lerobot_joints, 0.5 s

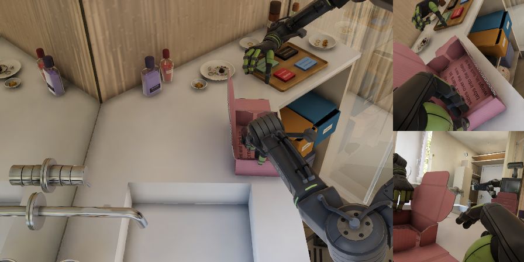R joints 72 65 -117 70 24 67 75, 458 -297 931, 2 80 -60, 62 46 64, 82, tips 15 0 125, 24 96 126, 6 97 125, -10 40 66, -21 39 60. L joints 66 42 -79 105 87 -54 -27, 427 62 921, 0 -1 -100, -13 99 -1, 5, tips 15 -37 124, 24 -56 125, 7 -58 127, -10 -40 66, -21 -39 59. Torso joints 469. Base. Camera 456 831 1715, 13 -72 -68, -98 -18 0
{"right_j1.pos": 72.3, "right_j2.pos": 64.7, "right_j3.pos": -117.0, "right_j4.pos": 69.7, "right_j5.pos": 23.6, "right_j6.pos": 66.9, "right_j7.pos": 74.5, "right_grip.pos": 85, "right_thumb_x.pos": 15.0, "right_thumb_y.pos": 0.1, "right_thumb_z.pos": 125.4, "right_index_x.pos": 23.6, "right_index_y.pos": 96.4, "right_index_z.pos": 125.7, "right_middle_x.pos": 6.3, "right_middle_y.pos": 97.3, "right_middle_z.pos": 125.5, "right_ring_x.pos": -9.8, "right_ring_y.pos": 40.2, "right_ring_z.pos": 65.8, "right_little_x.pos": -21.4, "right_little_y.pos": 39.0, "right_little_z.pos": 59.6, "left_j1.pos": 65.8, "left_j2.pos": 42.3, "left_j3.pos": -79.5, "left_j4.pos": 104.8, "left_j5.pos": 87.3, "left_j6.pos": -54.0, "left_j7.pos": -26.8, "left_grip.pos": 5, "left_thumb_x.pos": 14.9, "left_thumb_y.pos": -37.0, "left_thumb_z.pos": 124.5, "left_index_x.pos": 23.9, "left_index_y.pos": -56.3, "left_index_z.pos": 125.5, "left_middle_x.pos": 7.0, "left_middle_y.pos": -57.8, "left_middle_z.pos": 126.5, "left_ring_x.pos": -9.7, "left_ring_y.pos": -40.2, "left_ring_z.pos": 65.8, "left_little_x.pos": -20.9, "left_little_y.pos": -39.0, "left_little_z.pos": 59.5, "t1.pos": 469.0, "forward.pos": 0.0, "left.pos": 0.0, "turn_left.pos": 0.0}

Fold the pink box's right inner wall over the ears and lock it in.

{"right_j1.pos": 68.5, "right_j2.pos": 60.8, "right_j3.pos": -114.6, "right_j4.pos": 61.8, "right_j5.pos": 22.4, "right_j6.pos": 76.4, "right_j7.pos": 66.1, "right_grip.pos": 73, "right_thumb_x.pos": 15.2, "right_thumb_y.pos": 3.9, "right_thumb_z.pos": 124.5, "right_index_x.pos": 23.5, "right_index_y.pos": 89.1, "right_index_z.pos": 125.7, "right_middle_x.pos": 6.3, "right_middle_y.pos": 87.7, "right_middle_z.pos": 125.5, "right_ring_x.pos": -9.9, "right_ring_y.pos": 40.3, "right_ring_z.pos": 66.4, "right_little_x.pos": -21.1, "right_little_y.pos": 39.0, "right_little_z.pos": 60.1, "left_j1.pos": 65.5, "left_j2.pos": 42.2, "left_j3.pos": -79.7, "left_j4.pos": 104.6, "left_j5.pos": 87.1, "left_j6.pos": -53.8, "left_j7.pos": -27.0, "left_grip.pos": 0, "left_thumb_x.pos": 14.9, "left_thumb_y.pos": -39.2, "left_thumb_z.pos": 124.4, "left_index_x.pos": 23.8, "left_index_y.pos": -55.3, "left_index_z.pos": 125.4, "left_middle_x.pos": 5.8, "left_middle_y.pos": -55.7, "left_middle_z.pos": 125.4, "left_ring_x.pos": -9.8, "left_ring_y.pos": -40.2, "left_ring_z.pos": 65.8, "left_little_x.pos": -20.6, "left_little_y.pos": -39.0, "left_little_z.pos": 59.5, "t1.pos": 468.9, "forward.pos": 0.0, "left.pos": 0.0, "turn_left.pos": 0.0}
